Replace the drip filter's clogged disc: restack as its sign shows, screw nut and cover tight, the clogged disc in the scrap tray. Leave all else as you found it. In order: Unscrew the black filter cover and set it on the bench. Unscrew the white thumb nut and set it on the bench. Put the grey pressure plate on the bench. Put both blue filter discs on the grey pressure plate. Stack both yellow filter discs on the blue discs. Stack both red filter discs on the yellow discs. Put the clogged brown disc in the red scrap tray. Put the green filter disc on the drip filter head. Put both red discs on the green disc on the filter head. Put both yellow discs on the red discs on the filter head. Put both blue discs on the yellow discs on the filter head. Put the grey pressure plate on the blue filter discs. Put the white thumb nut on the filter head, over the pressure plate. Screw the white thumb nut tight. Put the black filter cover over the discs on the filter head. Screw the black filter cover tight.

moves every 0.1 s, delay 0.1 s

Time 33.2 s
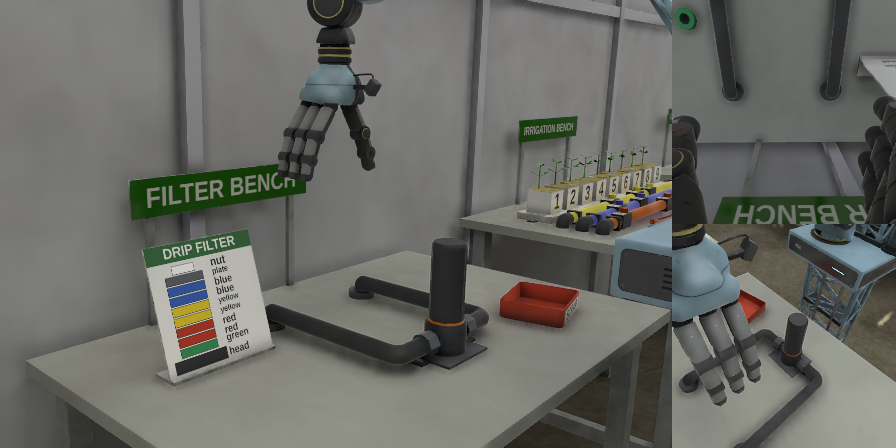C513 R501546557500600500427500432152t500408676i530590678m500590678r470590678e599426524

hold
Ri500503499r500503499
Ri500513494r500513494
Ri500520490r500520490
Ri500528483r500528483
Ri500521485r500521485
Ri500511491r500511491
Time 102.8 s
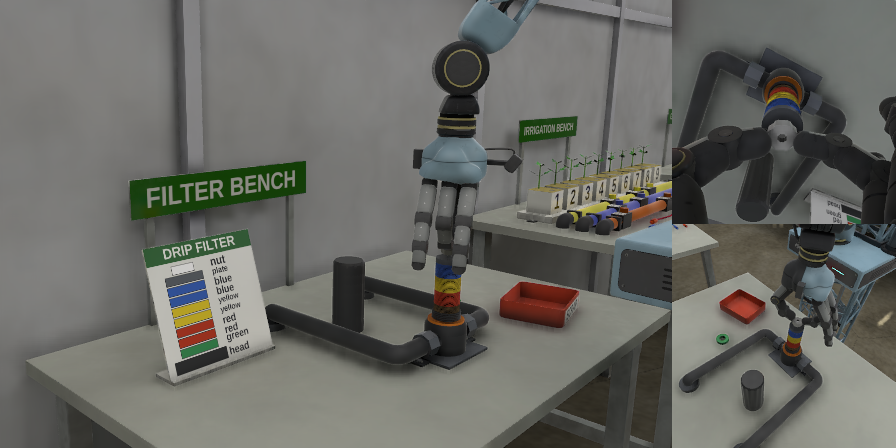C513 R548573514500600500491500400018t500477658i530595677m500518660r470595677e620413507

R501501501500454500500
R501501501500455500500
R501501501500455500500
R501501501500454500500
R501501501500453499500
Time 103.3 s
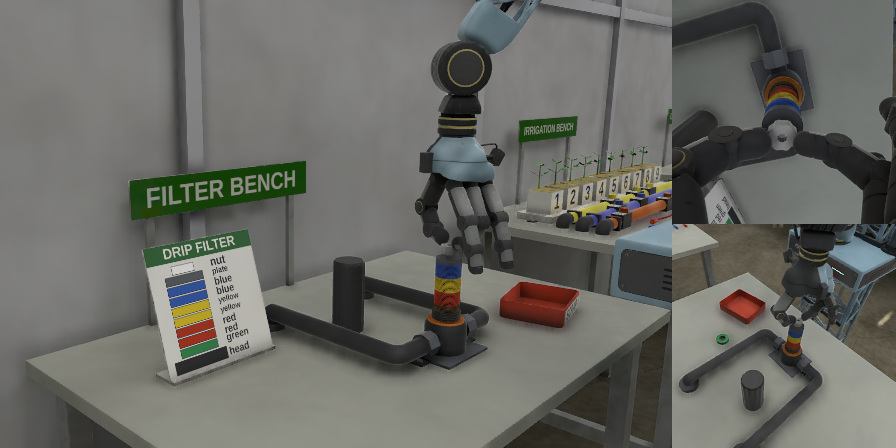C513 R548573514500600500570500428018t500477658i530595677m500518660r470595677e622414513

R500501501500455499500
R500501501500459500500e501502511
R500501501500468500500
R500501501500484500500
hold
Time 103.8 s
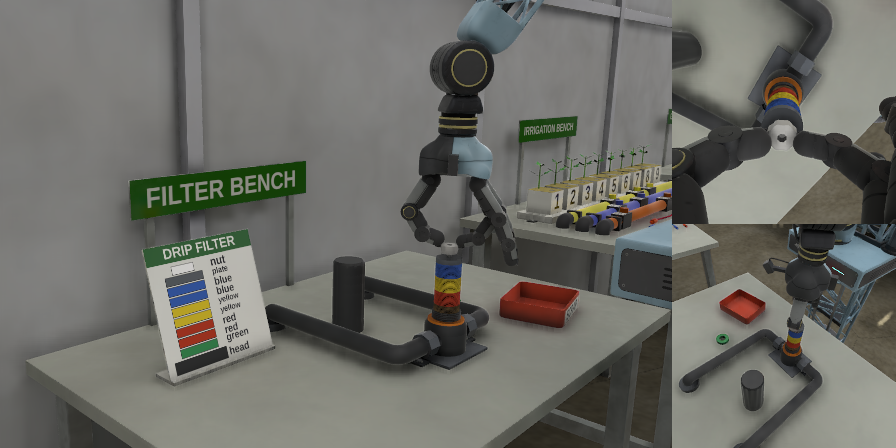C513 R548572515500600500599500483018t500477658i530595677m500518660r470595677e623415519

hold
Rt500511494m500483490
Rt500504498m500492497
Rt500499500m500499500
Rm500501500
Rt500499500
R500501500500503500500t500498500m500502500
R500500500500514500500t500497500m500503500
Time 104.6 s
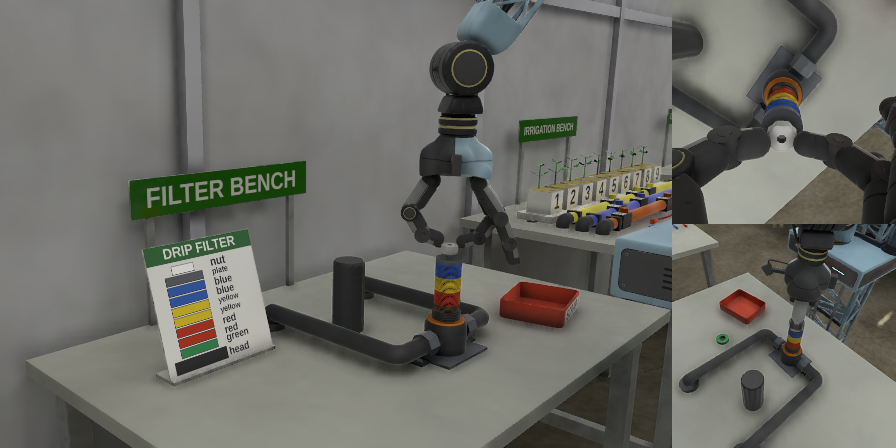C513 R549573515500600500599500483019t500476658i530595677m500519660r470595677e623415519

R500500500500528500500t500494500i500507497m500508500r500507497
R499500500500539500500t500496500i500517491r500517491
R500500499500545500500t500498500i500521487m500504500r500521487
R500500500500547500500i500518487r500518487
R500499500500546500500r500513489
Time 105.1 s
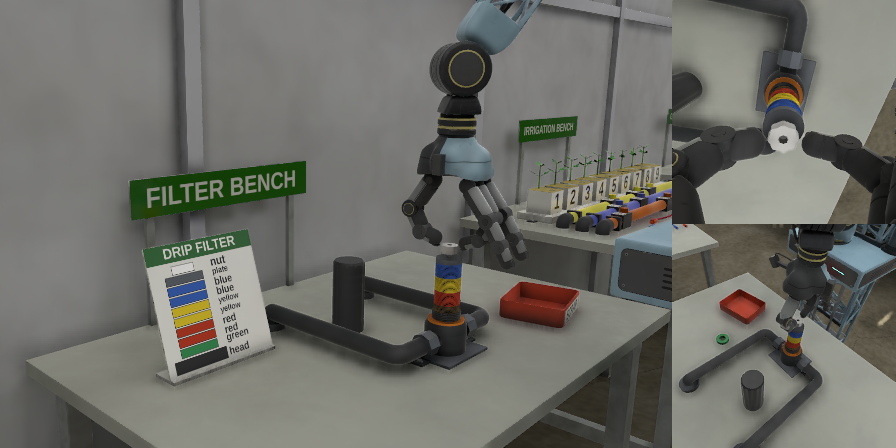C513 R548573515500600500570500428031t500472658i530613667m500526660r470613667e621413513

R499499500500546500500i500509493r500509493
R500500500500546500500i500506495
R500500500500545500500r500503498
R500500500500545500500t500501500
R500500500500545500500i500504497
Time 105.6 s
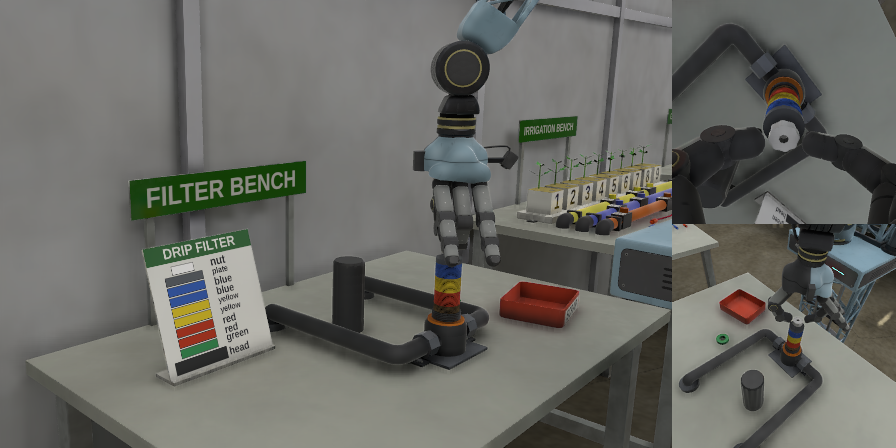C513 R548573515500600500483500401031t500472658i530621660m500526660r470624657e620413507

R500500500500545500500
R500500500500545500500i500503497
R500500500500545500500
R499500500500545501500
R500500501500545501500
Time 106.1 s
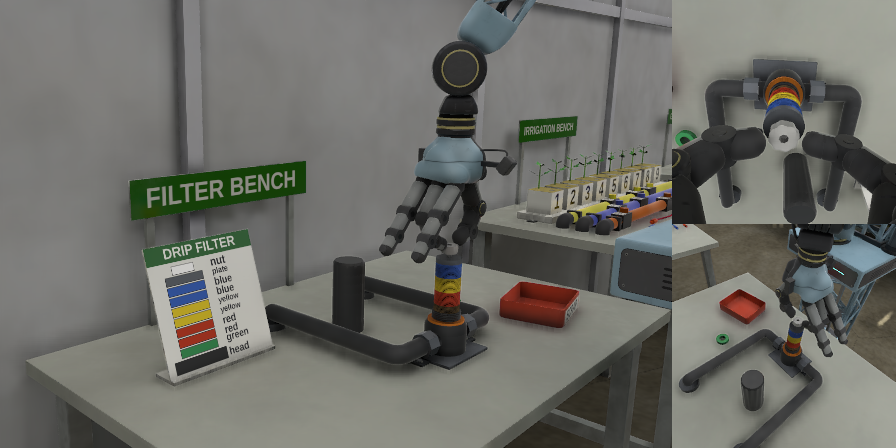C513 R548573515500600500415500448030t500472658i530625657m500526660r470624658e618412502

R500500501500546500500
R500500500500546500500
R500500500500545500500
R501499500500545500500
R500499500500545500500
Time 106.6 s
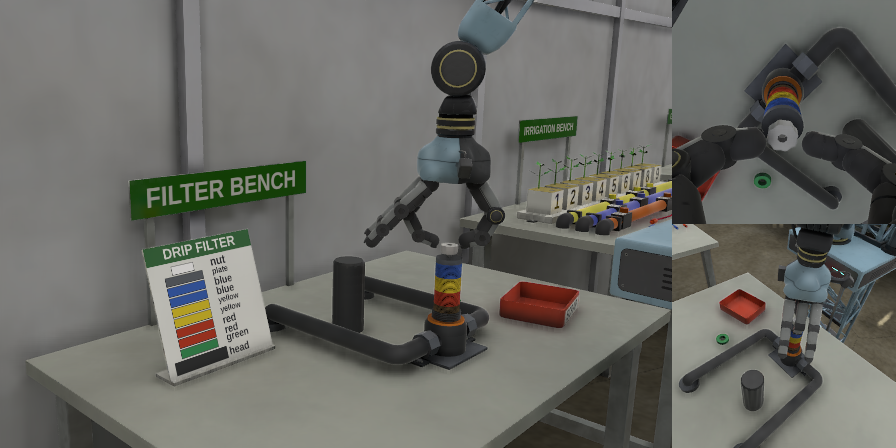C513 R548573515500600500402500522030t500472658i530625657m500526660r470624658e617412498

R500500500500545500500
R500500500500545500500
R501500500500545500500
R501500500500545500500
R500500500500545500500
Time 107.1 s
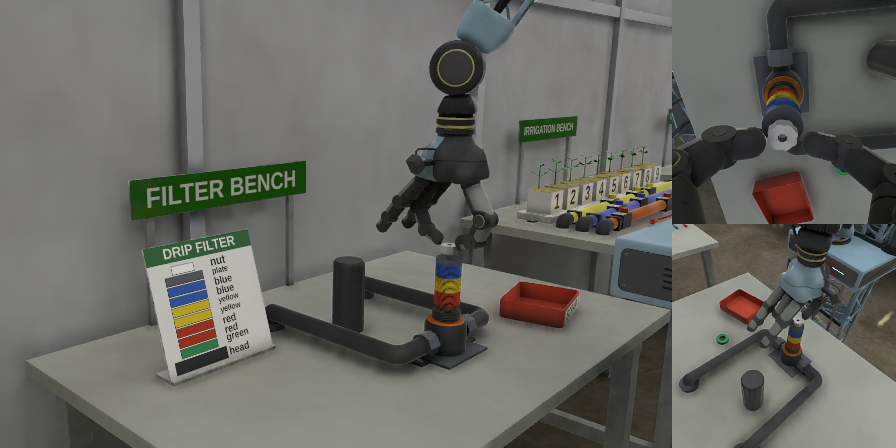C513 R548573515500600500452500588030t500472658i530625657m500526660r470624658e616412494

R500500501500545500500
R500500500500546500500
R501500500500546500500
R501500500501545500500
R501500500501545500500
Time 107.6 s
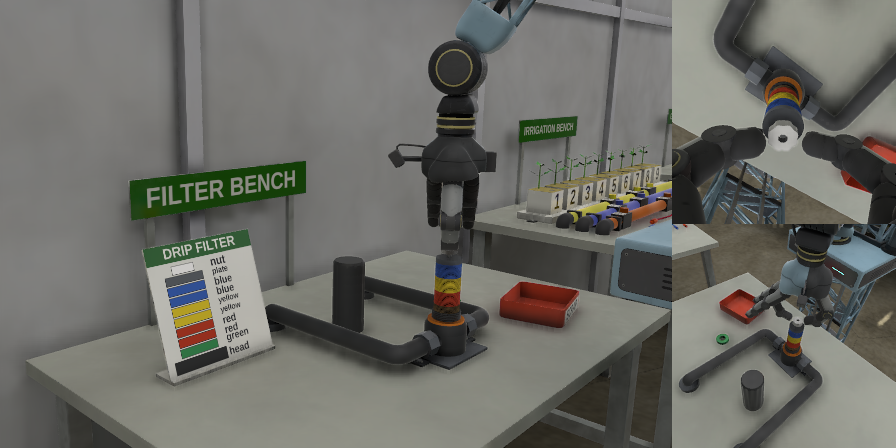C513 R548573515500600500535500594030t500472658i530625657m500526660r470624658e615412490

R500500500500545500500
R500500500500545500500e497501489
R500500500500545500500
R500500499500545500500
R500500500500544500500
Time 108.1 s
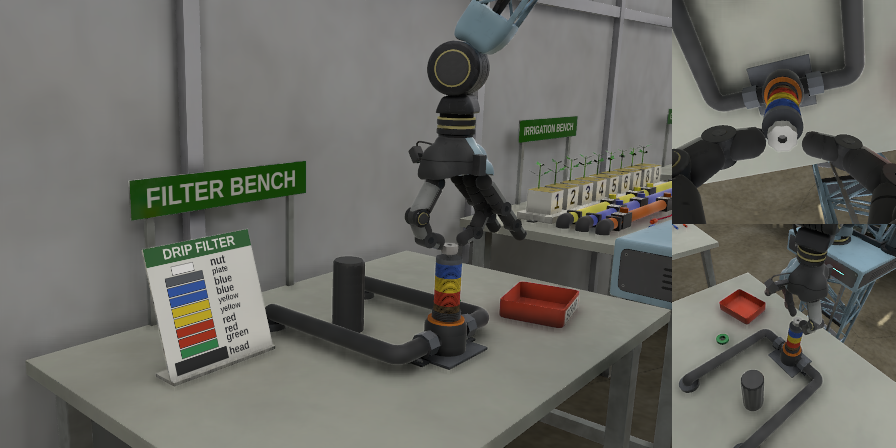C513 R548573515500600500596500528030t500472658i530625657m500526660r470624658e614413485

R500500500500539500500
R500500499500530500500
R500500500500516500500
hold
hold
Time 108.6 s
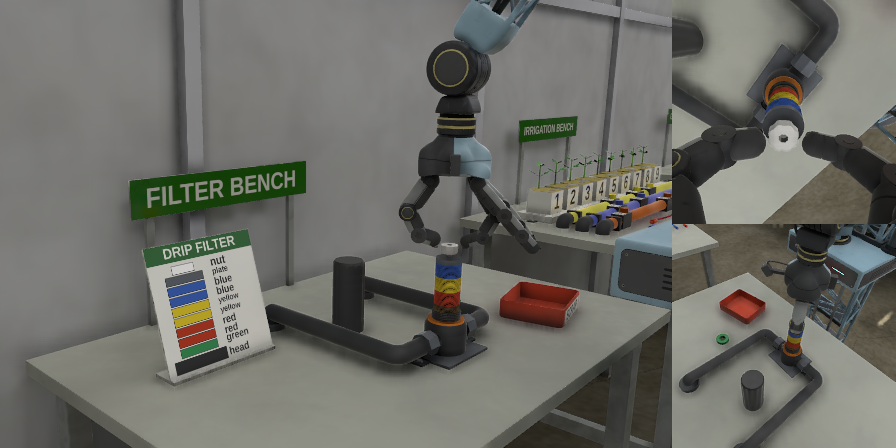C513 R548573515500600500599500483030t500472658i530625657m500526660r470624658e613413483

hold
R501500499t500503500m500497500
R502500499501499500500t500506500m500494500
Rt500509500m500491500
R500500500500500500500t500503500m500496500
R500500500t500500498i500498502m500498498r500499500
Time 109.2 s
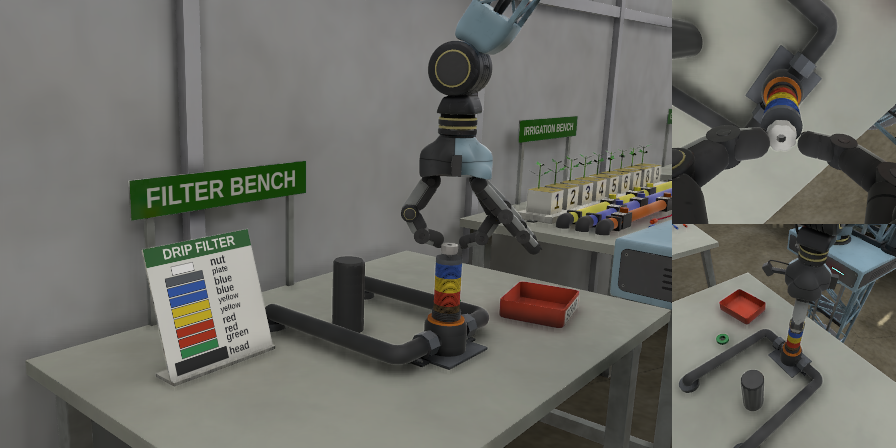C513 R548573515500600500599500484019t500477659i530625657m500519660r470624658e613413482

R501500500500498500500t500500498i500493506m500498498r500497503
R501500500500486500500t500503498i500493506m500496498r500496503
R500500501500472500500i500493506m500496499r500498502
R500500501500462500500t500505498i500493505m500495498r500497502
R500500501500457500500i500494504m500494498r500494505
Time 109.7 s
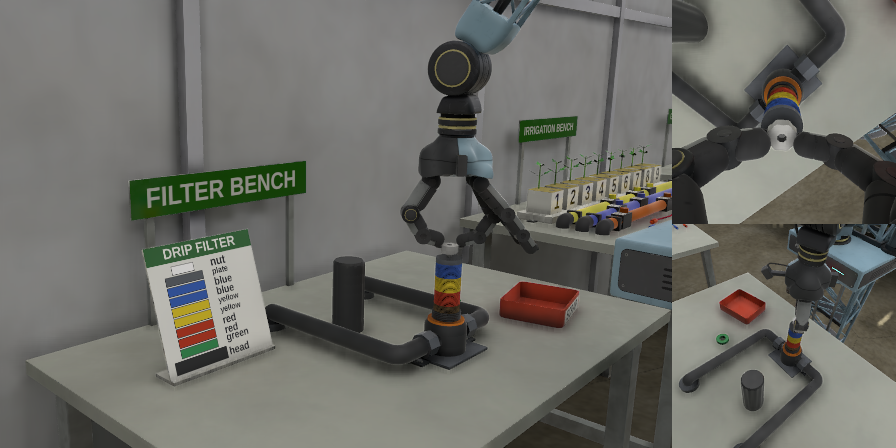C513 R549573515500600500598500520018t500477658i530616664m500518659r470619662e614413485

R500500501500455500500t500506498i500495503m500493497
R500500501500454500500i500493504m500492497r500494504
R500500501500454500500t500507497i500492505m500491496r500498502
R499500501500455500500i500492505m500490496r500498501
R499500501500455500500t500508496i500493504m500489495r500495503
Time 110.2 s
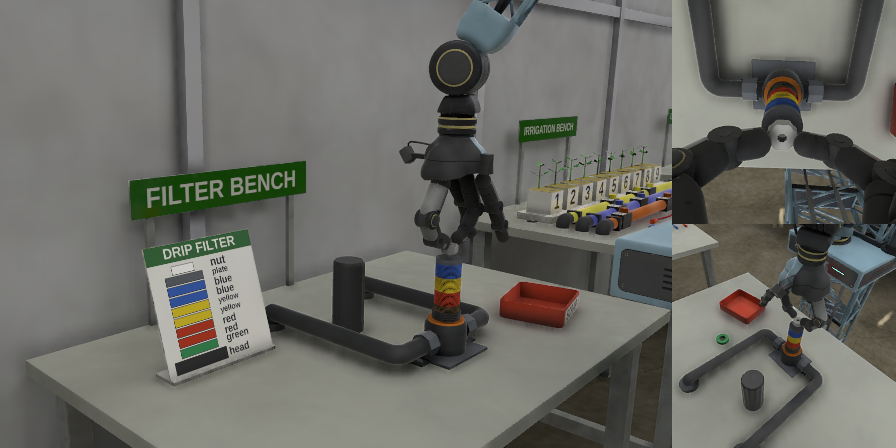C513 R548573515500600500550500587018t500477658i530605671m500518659r470612667e615412489

R499500500500455500500i500494503m500488494
R499500500500454500500t500509496i500494503m500487494r500493504
R499500500500454500500i500495503r500493504
R499500500500455500500i500496502r500493504
R499500500500455500500i500497501r500494503
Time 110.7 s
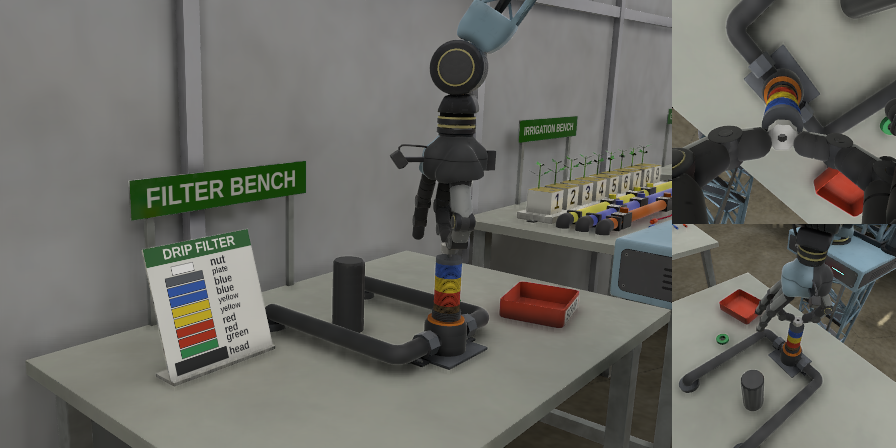C513 R548572515500600500475500597018t500477658i530598675m500518660r470603672e617412494

R499500500500455500500
R499500500500454499500r500496502
R499501499500454499500
R500501499500455500500r500497501
R500501499500455500500
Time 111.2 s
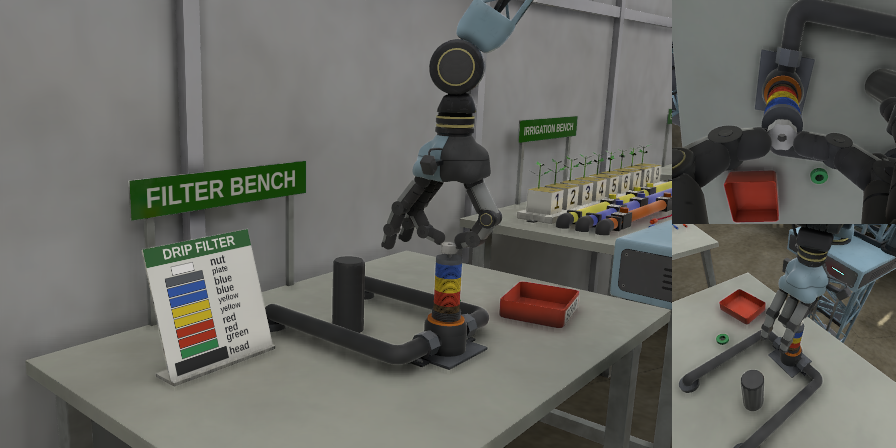C513 R548572515500600500407500538018t500477659i530595676m500518660r470596676e617412498

R500501499500455500500
R500501499500455500500
R500501499500454500500
R500501499500454499500
R500501499500455499500
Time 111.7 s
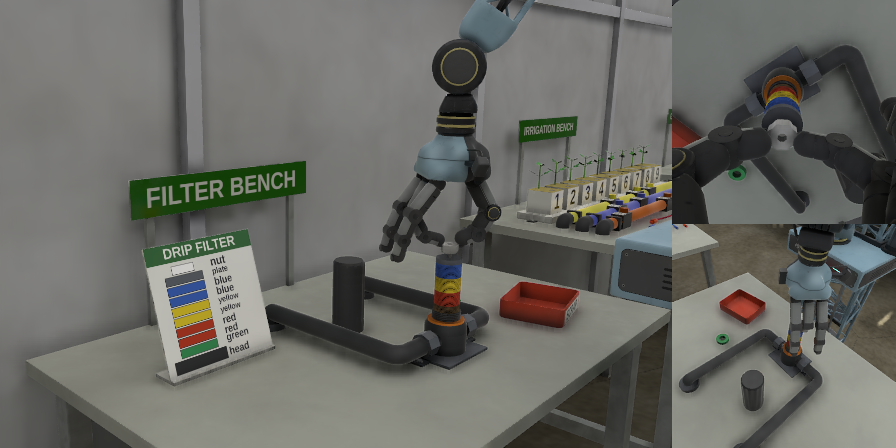C513 R548572515500600500411500455018t500477659i530595676m500518660r470595676e619412502

R501501499500455500500
R501501499500455500500
R501501500500455500500
R501501500500454500500
R501501500500454500500
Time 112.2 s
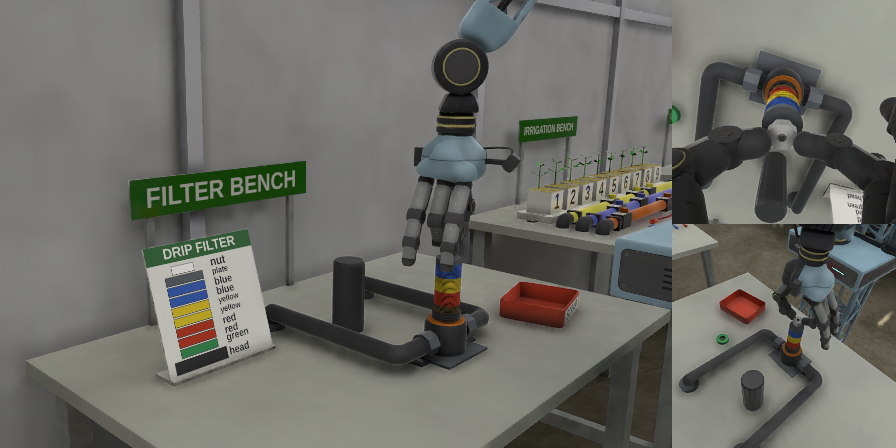C513 R548572514500600500467500406018t500477659i530595676m500518660r470595676e620413506

R501501500500455499500
R501501500500455499500e501501507
R501501500500455500500
R501501500500455500500
R501501501500454500500
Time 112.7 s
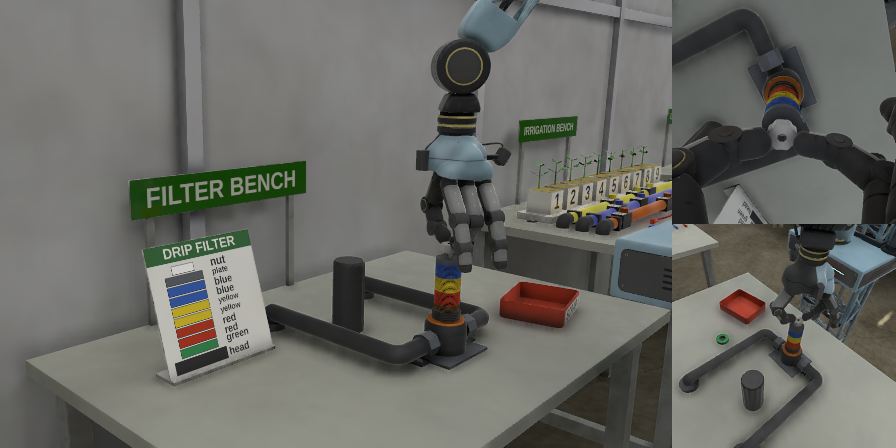C513 R548572514500600500556500417018t500477659i530595676m500518660r470595676e622413511

R501501501500454499500
R501501501500456499500
R501501501500460500500
R501500501500468500500
R500499501500483500500
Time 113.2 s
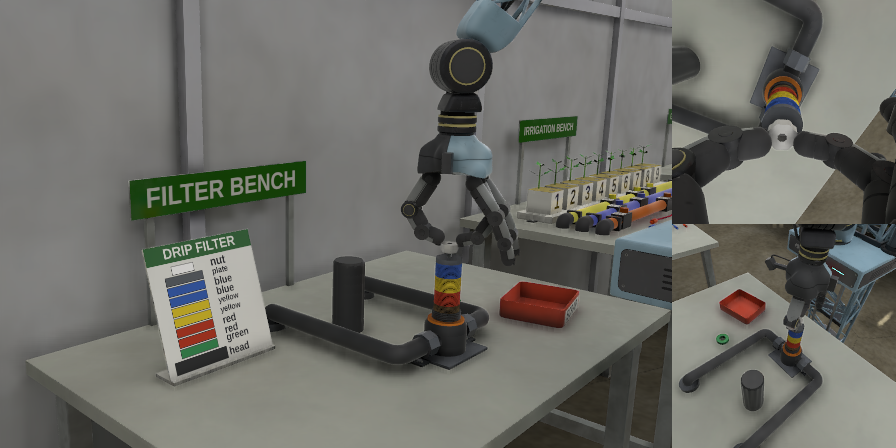C513 R548572514500600500597500475018t500477659i530595676m500518660r470595676e623414517

R500498500
R500498500500500500500e502500503
hold
hold
R500498500500501500500t500508495m500488493r500499500
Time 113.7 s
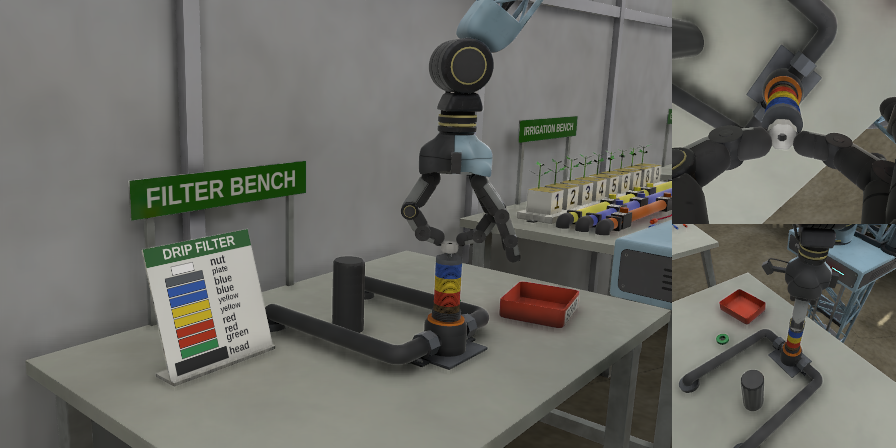C513 R548572514500600500599500484018t500477659i530595676m500518660r470595676e624415519

Rt500504498m500495497
Rt500499500m500501500r500501500
Rr500501500
Rm500501500
R501500501500502500500t500498500i500504498m500502500r500503498
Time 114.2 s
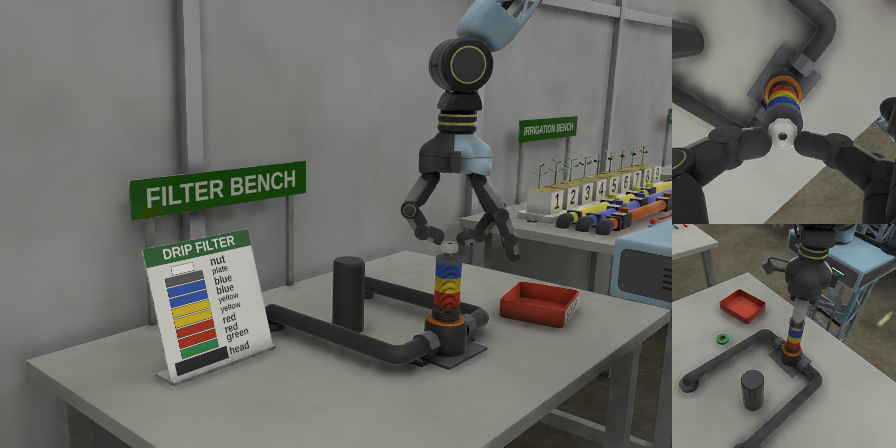C513 R548571514500600500599500483019t500477659i530595676m500519660r470596676e624414518

R501501500500514500500t500495500i500515492m500505500r500516491
R500500500500528500500t500495499i500517491m500506499r500517491
R500500499500539500500i500520487r500516490
R500500500500545500500i500515489m500503500r500514489
R500500500500546500500i500511491r500511491
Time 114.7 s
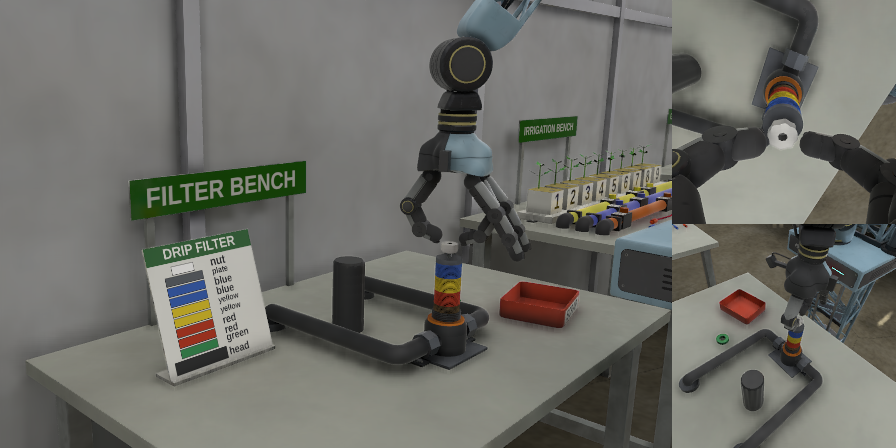C513 R549571514500600500581500442029t500472658i530615664m500525660r470614666e623413514

R499500500500546500500i500507495r500508493
R499500500500546500500r500504497
R500500500500545500500r500502498
R500500500500545501500t500501500
R500500500500545500500r500501500
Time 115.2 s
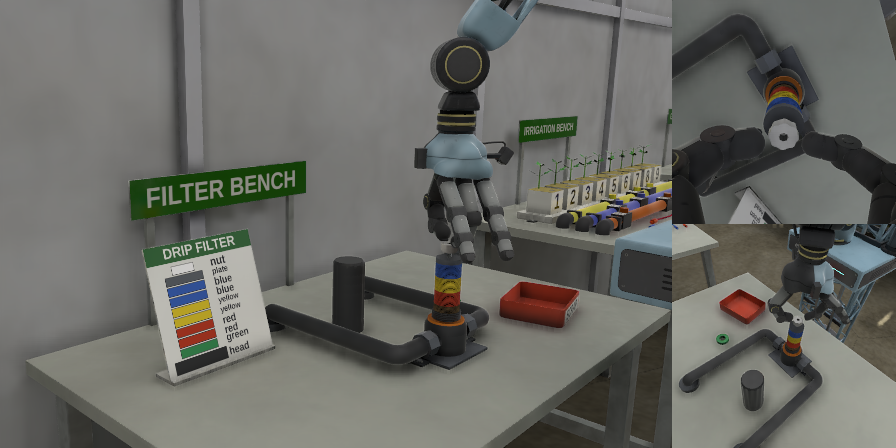C513 R548572515500600500500500400031t500472658i530625657m500526660r470624657e621413508

R500500500500545500500
R499500500500545500500
R500500500500546500500
R500500500500546500500
R500500500500545500500
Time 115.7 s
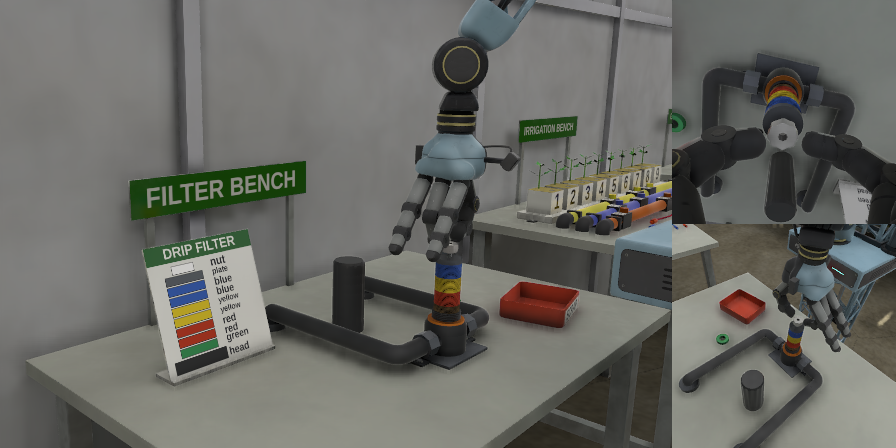C513 R548572515500600500430500428030t500472658i530625657m500526660r470625657e620412503

R500500500500544500500
R500500501500544500500
R500500501500544500500
R500500500500543500500
R501500500500543500500
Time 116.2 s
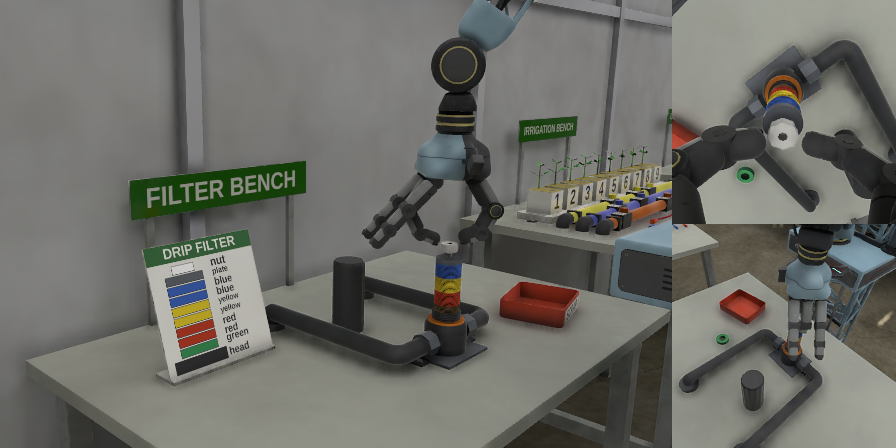C513 R548572515500600500401500511030t500472658i530624657m500526660r470625657e619412500

R501500500500543501500
R500500500500544501500
R500500500500544500500
R500500500500543500500
R500500500500543500500
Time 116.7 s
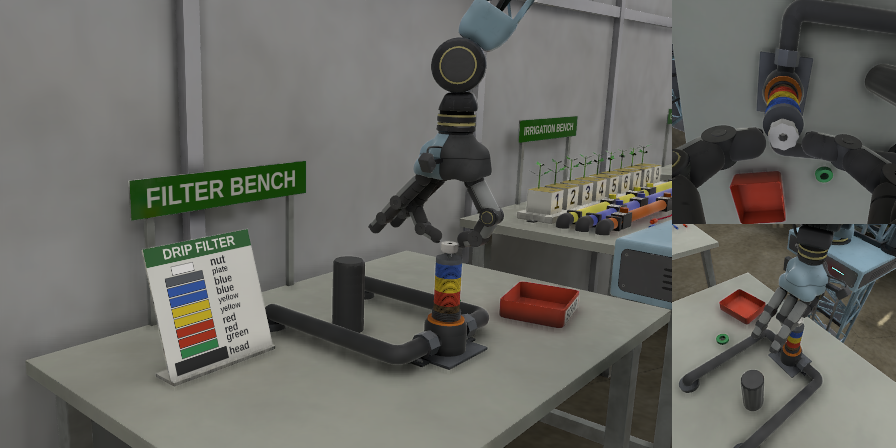C513 R548572515500600500440500580030t500472658i530624657m500526660r470625657e618412496

R501500500500544500500
R500501500500544500500
R500501500500543500500
R500500500500543500500
R501500500500544500500
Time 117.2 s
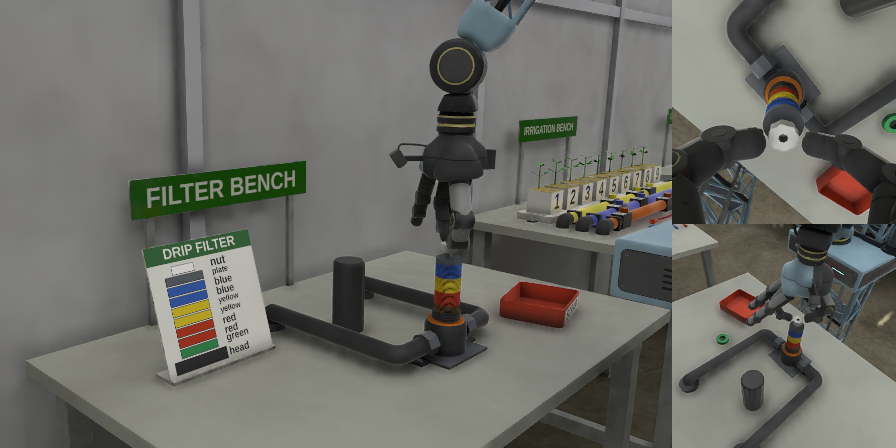C513 R548572515500600500518500598030t500472658i530624657m500526660r470625657e617412493

R501500500500544500500
R500500500500543500500
R500500500500543500500
R500500500500544500500
R501500499500544500500e496500488
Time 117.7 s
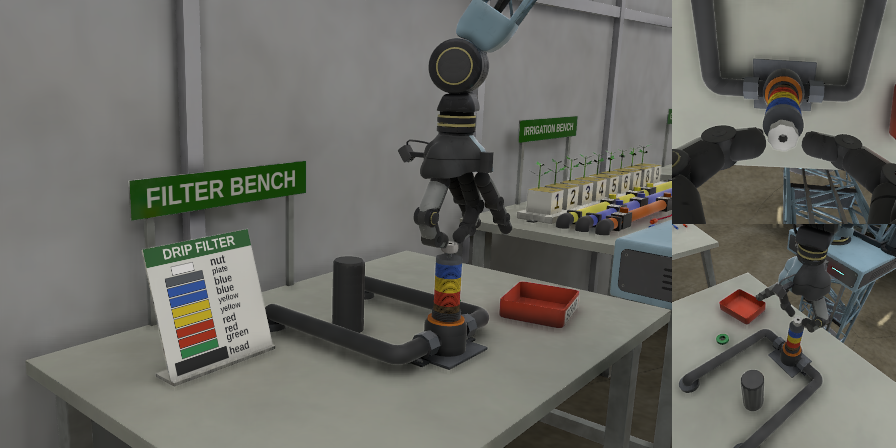C513 R548572515500600500585500553030t500472658i530624657m500526660r470625657e616412489

R500500499500545500500
R500500499501542500500
R500500501501538500500
R500500500500526500500
R500500500500511500500
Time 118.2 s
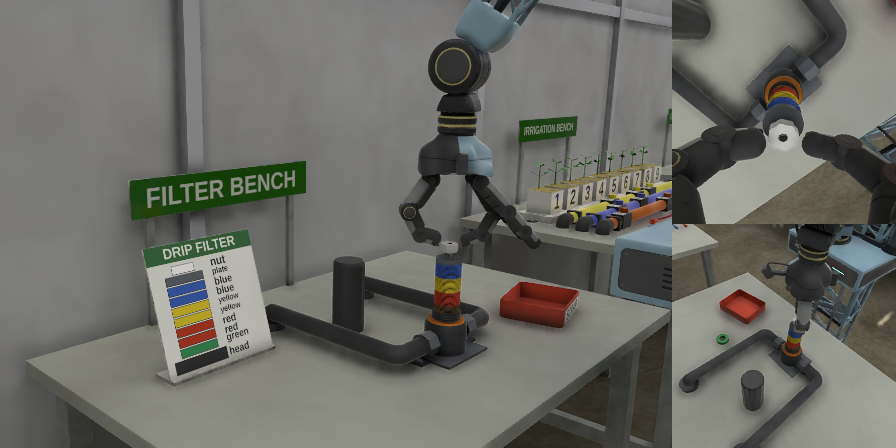C513 R548572515500600500599500486030t500472658i530624657m500526660r470625657e614412484

R500500500500502500500
hold
hold
R500500500500500500500t500503500m500496500
R501500500500501500500t500507500m500493500
Rt500510500m500490500
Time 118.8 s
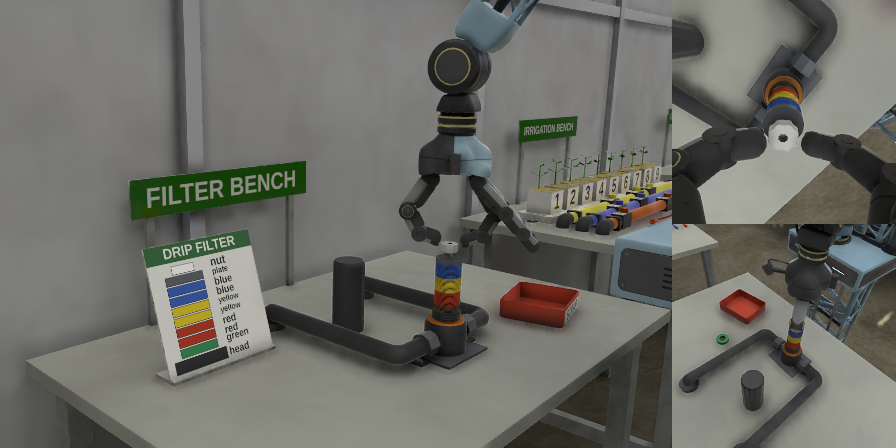C513 R548572515500600500599500483024t500475658i530624657m500523660r470625657e614412484

Rt500499500m500499499
Rt500501498i500498502m500497497r500497502
Rt500504497i500494505m500492495r500494505
R500500500500491500500t500508496i500492507m500488495r500493506
R500500501500477500500i500492506r500492506
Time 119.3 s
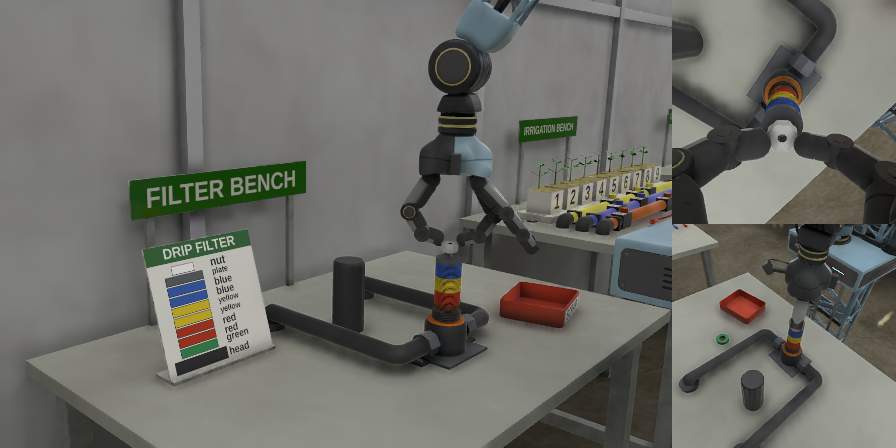C513 R548572515500600500599500488018t500477658i530620661m500519659r470620661e614412484

R500500501500465500500i500492506r500492506
R500500501500458500500i500492506r500492506
R500500501500455500500i500492505r500492505
R500500501500455500500t500508496i500492505r500492505
R499500501500456500500r500492505
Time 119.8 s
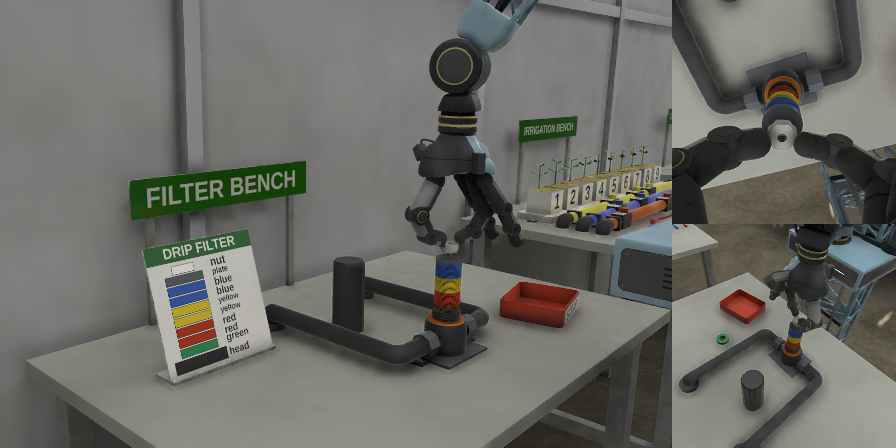C513 R548572515500600500576500566018t500477658i530606671m500518659r470606671e615412488

R499500501500456500500i500494503r500492505
R499500501500456500500
R499500501500457500500i500495503r500496502
R499500500500457500500i500495503
R499500500500456500500
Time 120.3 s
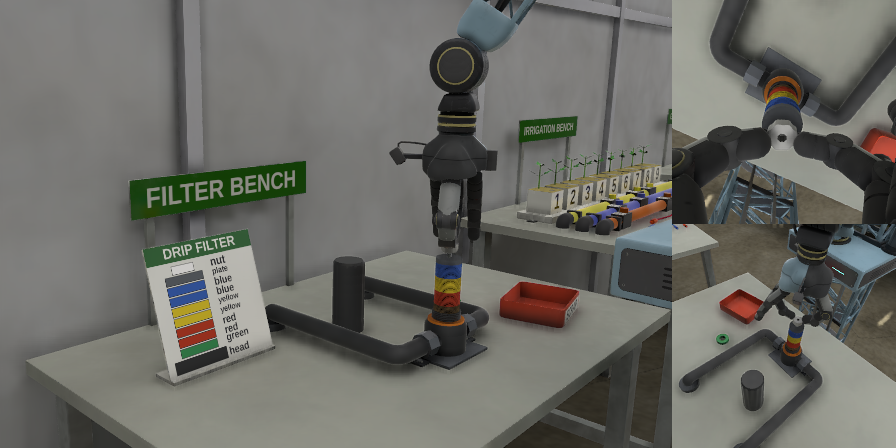C513 R548572515500600500512500599018t500477658i530600675m500519659r470599675e616412492

R499500500500456500500i500498501m500488494r500498501
R499500500500456500500
R499500500500456500500
R499500500500456500500
R499500500500456500500
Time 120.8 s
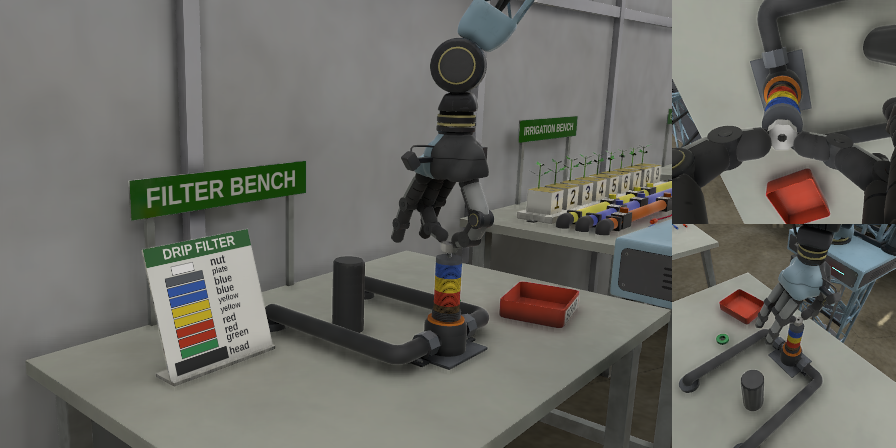C513 R548572515500600500429500570018t500477658i530598676m500518659r470597676e617412496

R500500500500455500500
R500500499500455500500
R500500499500455499500
R500500499500455499500
R500500500500454500500
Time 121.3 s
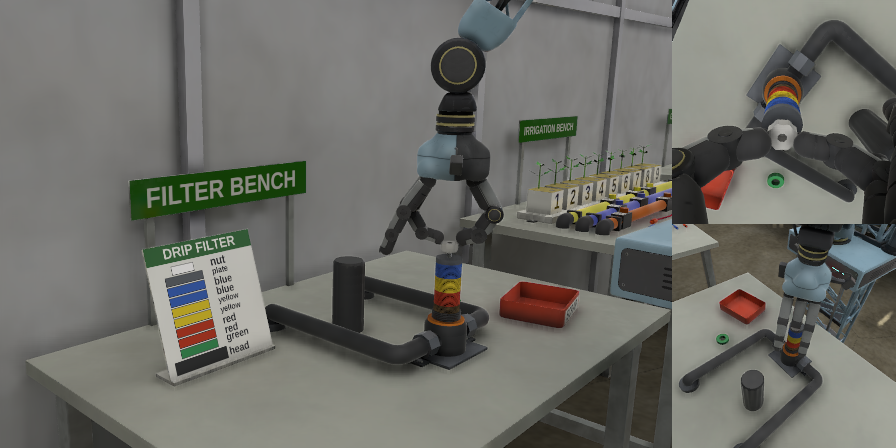C513 R548572515500600500400500502018t500477658i530598676m500518659r470597676e618412500

R500500500500454500500
R501500499500455500500
R500500499500455500500
R501500500500455500500
R501500500500455500500
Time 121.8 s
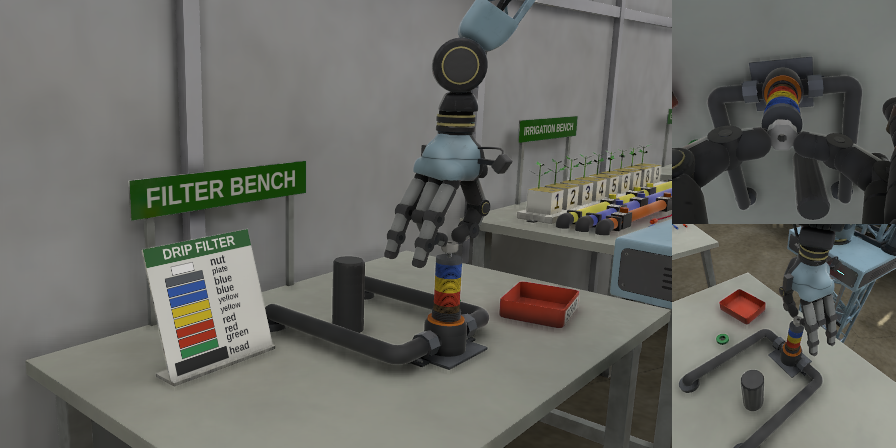C513 R548572514500600500439500420018t500477658i530598676m500518659r470597676e620412504

R501500500500455500500
R501500500500454500500
R501500500500454500500
R501500500500455500500
R501500500500455500500
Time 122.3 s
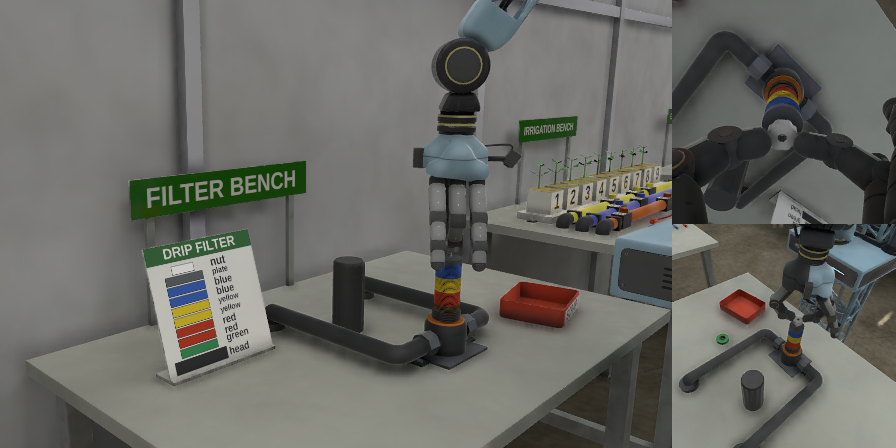C513 R548572514500600500512500401018t500477658i530598676m500518659r470597676e621413509

R501500501501455500500
R501500501501455500500
R501500500500454499500
R500499501500453499500
R500499501500455500500
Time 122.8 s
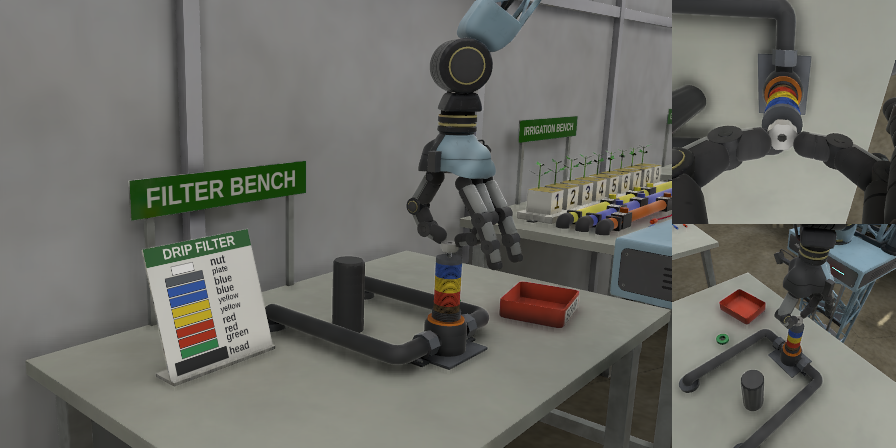C513 R548572514500600500588500452018t500477658i530598676m500518659r470597676e623414516

R501500501500460500500e504502510
R501500501500472500500
R500498500500487500500
R500497500
R500498500
